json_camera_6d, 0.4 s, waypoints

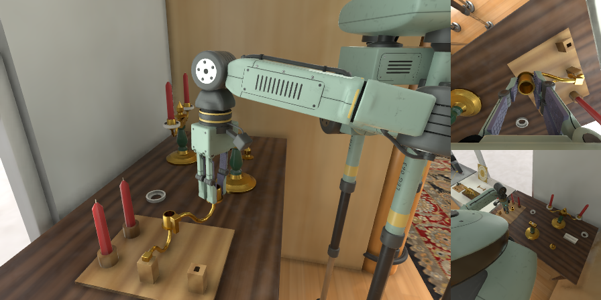R -23 84 568, -2 94 35, -69 24 -69, 28. Base. Camera 440, 0 -92 -38
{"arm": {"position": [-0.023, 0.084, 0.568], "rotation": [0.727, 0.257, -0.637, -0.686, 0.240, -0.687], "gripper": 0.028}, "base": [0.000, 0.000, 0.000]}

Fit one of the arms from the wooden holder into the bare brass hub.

{"arm": {"position": [-0.017, 0.047, 0.590], "rotation": [0.161, 0.375, -0.913, -0.987, 0.033, -0.160], "gripper": 0.016}, "base": [0.000, 0.000, 0.000]}
